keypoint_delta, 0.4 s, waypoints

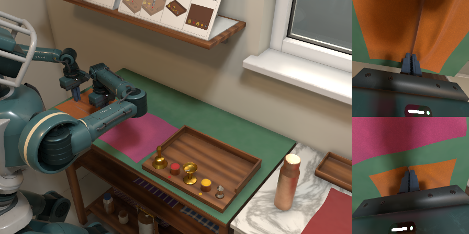R -314 970 1316, 1 100 0, -66 0 -75, 2. L -463 970 1445, 0 100 1, -65 0 -76, 3. Base. Camera 983, -1 60 80, 100 2 0

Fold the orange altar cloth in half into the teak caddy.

R500474501498499497504499504 L500469500497500495503500501 B500500500
